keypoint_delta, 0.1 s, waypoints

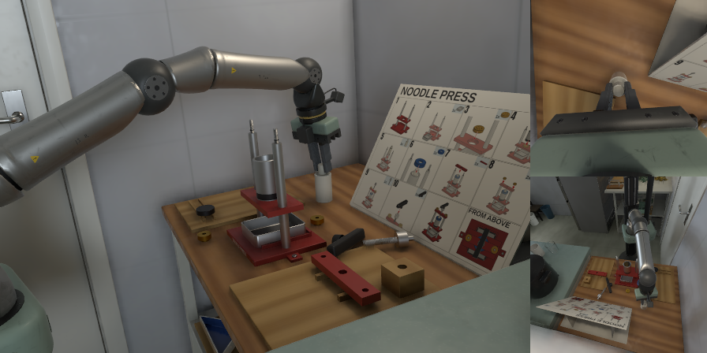R 108 306 1049, 13 98 12, 67 0 -74, 21. Base. Camera 395, -3 29 96, 100 10 0

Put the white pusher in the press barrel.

R498483499515501483487501514 B500500500
